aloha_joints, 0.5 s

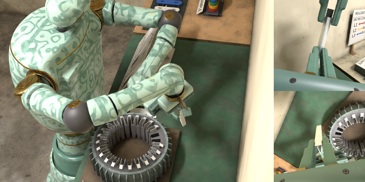R joints 123 29 -104 82 -88 93 -126, 538 -106 344, 5 27 -96, -53 -81 -26, 14. L joints 98 13 -113 115 15 -92 124, 523 -77 281, 89 -46 -3, -45 -86 -26, 5. Torso joints 342. Base. Camera 824 -1024 1448, -30 63 -72, 93 37 -6
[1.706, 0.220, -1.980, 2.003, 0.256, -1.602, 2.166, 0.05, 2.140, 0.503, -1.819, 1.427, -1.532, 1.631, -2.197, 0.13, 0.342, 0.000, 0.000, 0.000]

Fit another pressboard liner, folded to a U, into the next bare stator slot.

[1.706, 0.219, -1.979, 2.004, 0.259, -1.603, 2.165, 0.04, 2.139, 0.501, -1.820, 1.424, -1.532, 1.630, -2.197, 0.10, 0.342, 0.000, 0.000, 0.000]
